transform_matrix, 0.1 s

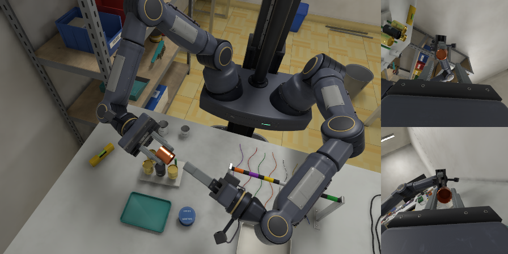R 555 -242 239, 46 88 6, 83 -40 -39, 33. L 581 -162 243, -37 -93 8, 40 -8 91, 54. Camera 864 -109 775, -61 -13 -78, -25 97 4
right matrix: 0.320 0.827 0.462 0.555 -0.231 -0.404 0.885 -0.242 0.919 -0.390 0.062 0.239; gripper: 0.033
left matrix: 0.838 0.402 -0.369 0.581 -0.367 -0.084 -0.926 -0.162 -0.403 0.912 0.077 0.243; gripper: 0.054

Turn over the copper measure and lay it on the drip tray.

right matrix: 0.370 0.809 0.456 0.565 -0.094 -0.455 0.885 -0.249 0.924 -0.370 -0.093 0.225; gripper: 0.023
left matrix: 0.838 0.402 -0.370 0.587 -0.369 -0.084 -0.926 -0.144 -0.403 0.912 0.077 0.243
